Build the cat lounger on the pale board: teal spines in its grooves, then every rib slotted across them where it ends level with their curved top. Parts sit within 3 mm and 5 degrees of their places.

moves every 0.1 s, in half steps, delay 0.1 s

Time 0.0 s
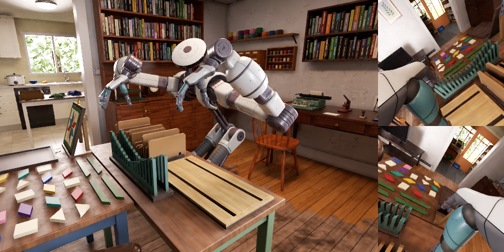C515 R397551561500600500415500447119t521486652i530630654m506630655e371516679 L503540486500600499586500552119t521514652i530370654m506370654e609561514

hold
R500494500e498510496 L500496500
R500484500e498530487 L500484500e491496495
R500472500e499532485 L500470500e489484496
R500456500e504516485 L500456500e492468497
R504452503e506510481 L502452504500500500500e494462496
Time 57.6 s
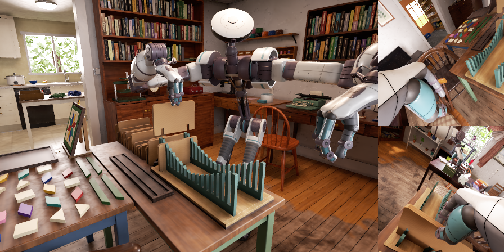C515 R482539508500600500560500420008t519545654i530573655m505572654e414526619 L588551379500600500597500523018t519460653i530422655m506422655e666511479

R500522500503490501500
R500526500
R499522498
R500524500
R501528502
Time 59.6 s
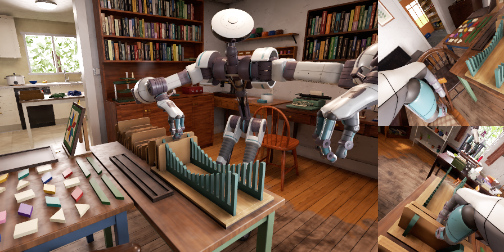C515 R482579508500600501564501423008t520545654i530573655m505572654e417545626 L588551379500600500597500523018t519460653i530422655m506422655e666511479

hold
Rt499490499i500505500m500508500
Rt499489499i500508500m500509499
Rt499489499i500508500
Ri500504500m500503500
Rt500502500i500499500m500498501
Rt500505501i500497500m501497501
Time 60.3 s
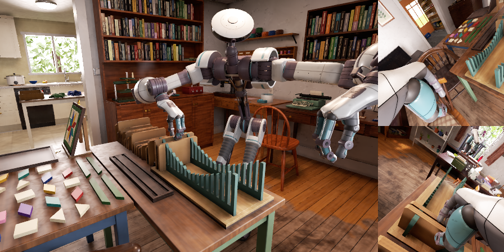C515 R482578508500600501564501423027t518534652i530581655m505581653e417545626 L588551379500600500597500523018t519460653i530422655m506422655e666511479

Rt500506501i500497500
hold
hold
hold
hold
R500482500
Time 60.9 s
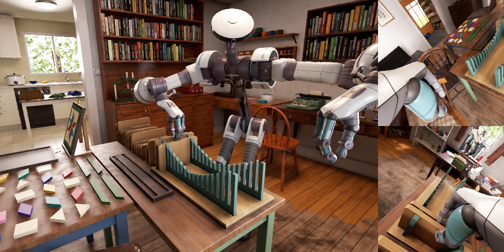C515 R482578508500600501564501423018t519540653i530578655m506578654e417545626 L588551379500600500597500523018t519460653i530422655m506422655e666511479

R497462504
R487448515
R476446532
R462462550500502500500e481470556
R453488563e483478578
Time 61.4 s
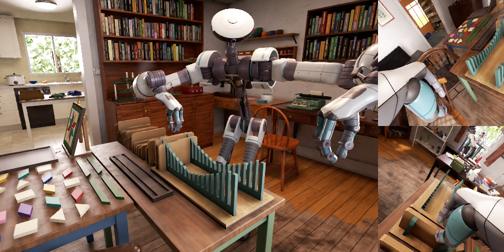C515 R480569511500600501564501423018t519540653i530578655m506578654e415540629 L588551379500600500597500523018t519460653i530422655m506422655e666511479

R446522571500504500500e489490595
R445546574e493500604
R443560575500504500500e498500606
R446562571e503496601
R454560561
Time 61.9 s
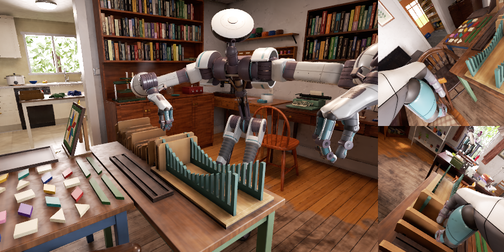C515 R466575530500600500561500421018t519540653i530578655m506578654e413538654 L588551379500600500597500523018t519460653i530422655m506422655e666511479

R465558546
R479550526
R489536510
R496520502
hold
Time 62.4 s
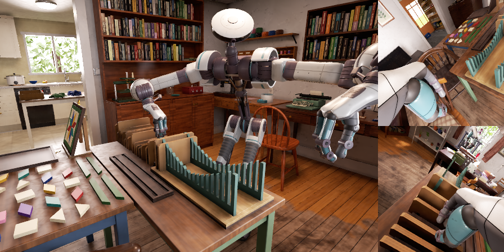C515 R458589540500600500561500421018t519540653i530578655m506578654e415538669 L588551379500600500597500523018t519460653i530422655m506422655e666511479

hold
hold
hold
R502512499500502500500
R502524499
R502530499
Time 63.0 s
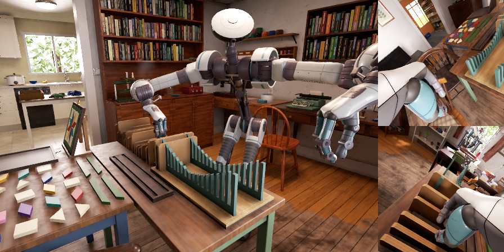C515 R458591540500600500560500420018t519540653i530578655m506578654e415538669 L588551379500600500597500523018t519460653i530422655m506422655e666511479

R500528500
R501528502
R500524500
R500514500
hold
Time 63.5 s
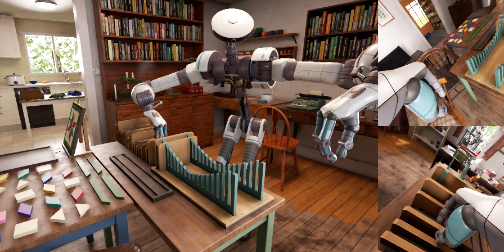C515 R458598540500600500560500420018t519540653i530578655m506578654e416541669 L588551379500600500597500523018t519460653i530422655m506422655e666511479

R500500500
hold
Rt501508500i500495500m500495500
hold
hold
Rt501506499i500497500m500497500
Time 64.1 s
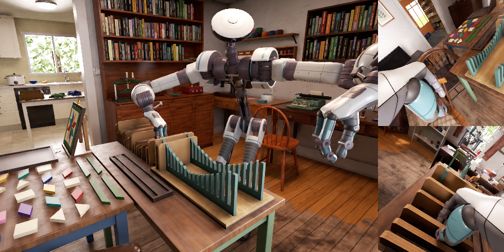C515 R458598540500600500560500420011t519544654i530575655m506575655e416541669 L588551379500600500597500523018t519460653i530422655m506422655e666511479

Rt502510497i500496499m500496499
Rt502512496i500494498m500494499
Rt502513496i500493497m500493498
Rt502514495i500492497m500492497
Rt503517494i500491496m500492496
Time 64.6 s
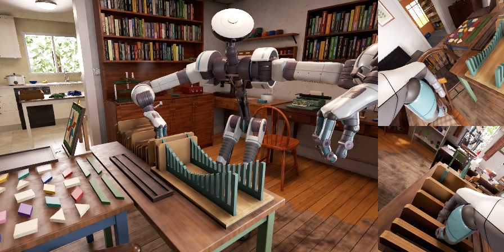C515 R458598540500600500560500420008t520545654i530574655m506574655e416541669 L588551379500600500597500523018t519460653i530422655m506422655e666511479

hold
hold
hold
R500484500
R500466500
R500448500e492476502
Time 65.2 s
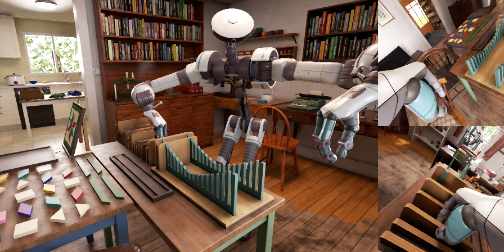C515 R458596540500600500560500420008t520546653i530574654m505573655e416541669 L588551379500600500597500523018t519460653i530422655m506422655e666511479

R502438499
R503420496t500503500i499499501m501500500
R506408490499500498500t500505500i499497501
R518404473t500508499i499494500m502499500
R532410457t501511498i500492499m502498499e489486436
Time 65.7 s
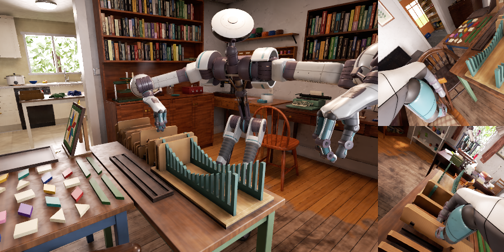C515 R459576539500600500560500420010t520545654i529575656m506575655e414535667 L588551379500600500597500523018t519460653i530422655m506422655e666511479

R542422441t502513496i500491497m501496498e491490413
R551436431t502514495i500494497m499494496e494496402
R559448424e501500393
R560458422e506500390
R562476418e513504391
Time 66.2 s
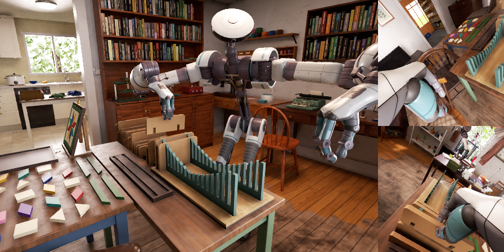C515 R472558521500600500560500420008t520546654i530575655m506574654e412533644 L588551379500600500597500523018t519460653i530422655m506422655e666511479

R565492415t500503499i500497499m500497501e519508393
R567498414t500505498i501495498m500496501
R567502414t500507498i501493498m500495501
R565504415t501510497i501492498m500494499
R566506416t502514496i500492498m500493498
